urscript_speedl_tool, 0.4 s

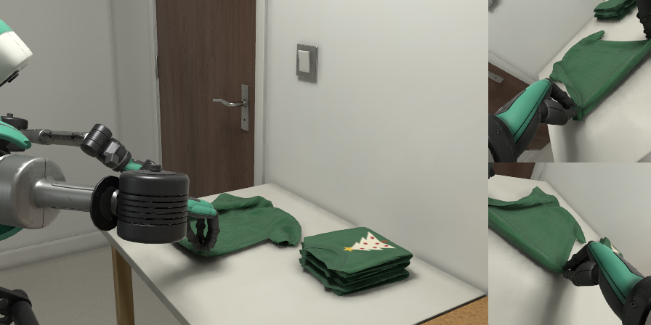R -95 543 1119, 12 99 7, 75 -14 65, 0, tips 15 42 125, 21 52 126, 3 49 125, -13 47 122, -28 49 109. L -225 540 1323, 12 99 3, -93 12 -34, 0, tips 16 -39 125, 22 -53 126, 6 -48 126, -12 -47 121, -28 -49 109. Base. Camera 593, 0 30 95, 100 -1 0

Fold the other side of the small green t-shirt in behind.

speedl(in_tool([0.009, -0.057, 0.037, 0.12, -0.01, 0.02]), a=5) # right
rq_move(255) # right
set_thumb([0.000, 0.000, 0.000]) # right
set_index([0.000, 0.000, 0.000]) # right
set_middle([0.000, 0.000, 0.000]) # right
set_ring([0.000, 0.000, 0.000]) # right
set_little([0.000, 0.000, 0.000]) # right
speedl(in_tool([0.011, 0.056, 0.039, -0.09, 0.00, 0.01]), a=5) # left
rq_move(255) # left
set_thumb([0.000, 0.000, 0.000]) # left
set_index([0.000, 0.000, 0.000]) # left
set_middle([0.000, 0.000, 0.000]) # left
set_ring([0.000, 0.000, 0.000]) # left
set_little([0.000, 0.000, 0.000]) # left
set_base([0.000, 0.000, 0.000])
